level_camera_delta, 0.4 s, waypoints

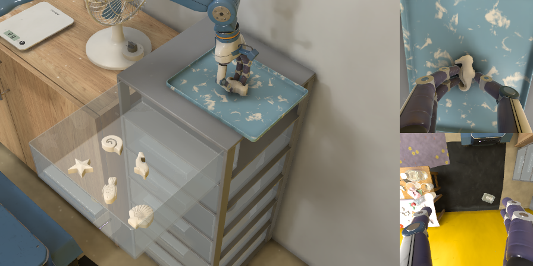R -385 921 353, 0 100 0, 66 0 75, 126, tips 0 -75 146, 12 74 147, -12 74 147. L 132 959 1047, 19 98 -5, -66 9 -75, 25, tips 0 22 146, 12 -20 147, -12 -19 147. Camera 1125, 3 74 67, 100 -4 0

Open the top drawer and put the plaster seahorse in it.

R501500500500500500500 L501502500500500500481t500484493i500513495m500511496
